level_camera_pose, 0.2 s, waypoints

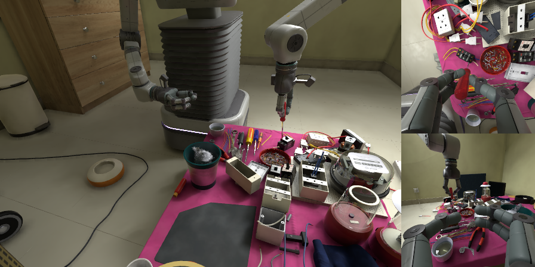R -40 304 690, 88 0 -48, -48 0 -88, 21, tips 0 -20 129, 12 18 130, -12 19 130. L 272 334 632, 13 99 6, -53 12 -84, 3, tips 0 8 143, 12 -13 145, -12 -11 146. Camera 750, -2 55 84, 100 4 0
R490576423588500452452500412021t500500500i500500500m500500500 L568583408513599506447512416003t500500500i500500500m500500500

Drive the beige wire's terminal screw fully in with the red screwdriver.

R490576422588500452452500412022 L569584408513599506447511416000t500476486i500521491m500522489
